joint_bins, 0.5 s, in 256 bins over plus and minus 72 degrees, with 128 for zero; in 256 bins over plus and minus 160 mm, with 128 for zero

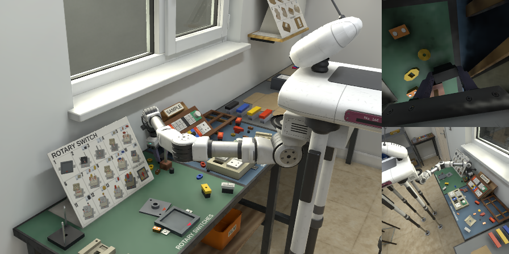R joints -27 85 90 69 81 85 140, 842 -130 38, -11 -21 -97, -2 -98 21, 55. Torso joints 664. Base. Camera -72 1303 971, 43 -80 -42, -88 -48 3

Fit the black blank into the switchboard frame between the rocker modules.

128 131 126 129 126 131 127 105 128 128 128 128
